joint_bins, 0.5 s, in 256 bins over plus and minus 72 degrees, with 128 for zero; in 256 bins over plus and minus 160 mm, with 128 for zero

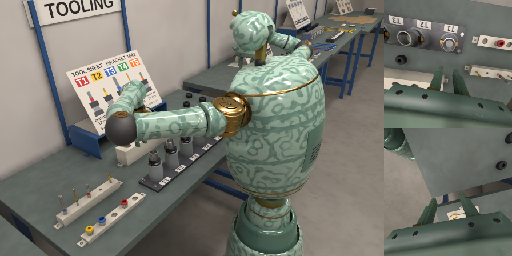R joints 115 89 -85 113 -134 138 -114, 370 -459 1069, 1 1 -100, 100 -4 1, 54. L joints 112 63 -102 119 129 -104 83, 430 281 983, 0 -2 -100, 9 100 -2, 24. Torso joints 291. Base. Camera -358 976 1602, 53 -69 -48, -80 -59 -4

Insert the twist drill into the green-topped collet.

128 128 128 128 128 128 128 126 123 146 132 105 127 122 90 56 128 128 128 128
